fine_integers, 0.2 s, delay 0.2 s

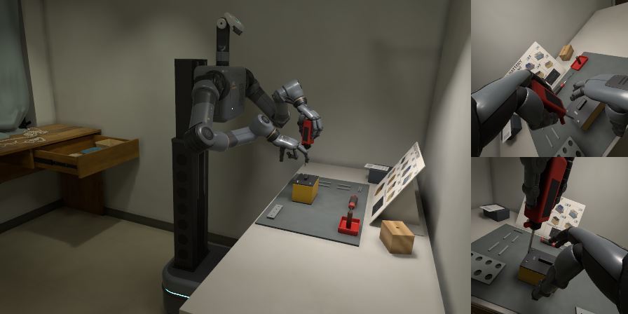R 426 -70 183, 22 33 -92, 97 -13 18, 96, tips 17 -13 122, 29 106 123, 6 107 124, -13 40 66. L 472 -18 287, 1 0 -100, -92 39 -2, 36, tips 13 -21 123, 26 -72 125, 6 -74 125, -14 -67 121. Base. Camera 654 -1564 613, -31 91 -28, 94 33 3
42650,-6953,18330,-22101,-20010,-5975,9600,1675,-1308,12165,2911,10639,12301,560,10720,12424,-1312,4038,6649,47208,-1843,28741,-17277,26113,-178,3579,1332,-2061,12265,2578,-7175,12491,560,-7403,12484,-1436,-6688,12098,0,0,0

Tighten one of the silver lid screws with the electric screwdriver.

41077,-6631,15069,-23944,-22229,-4076,9600,1688,-1253,12157,2939,10642,12299,560,10686,12395,-1318,4037,6659,47198,-1845,28846,-17274,26112,-183,2089,1832,-5261,11265,2386,-5247,11956,560,-6114,12085,-1463,-6682,12096,2,-4,-3
